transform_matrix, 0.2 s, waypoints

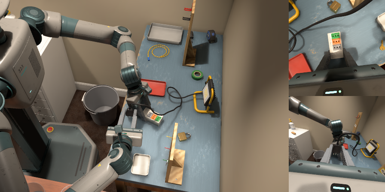R 565 -131 217, 0 95 -31, 100 -1 0, 35. L 629 0 16, 32 -15 -94, -42 -91 0, 50. Camera 666 -738 1131, -4 61 -79, 100 9 1
right matrix: 0.001 1.000 0.005 0.565 0.309 -0.005 0.951 -0.131 0.951 0.001 -0.309 0.217; gripper: 0.035
left matrix: 0.851 -0.420 0.316 0.629 -0.394 -0.907 -0.146 0.000 0.348 -0.001 -0.937 0.016; gripper: 0.050

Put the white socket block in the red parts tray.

right matrix: 0.000 1.000 0.006 0.565 0.307 -0.006 0.952 -0.131 0.952 0.002 -0.307 0.217; gripper: 0.000
left matrix: 0.841 -0.436 0.321 0.629 -0.410 -0.900 -0.149 0.000 0.353 -0.006 -0.935 0.028; gripper: 0.040
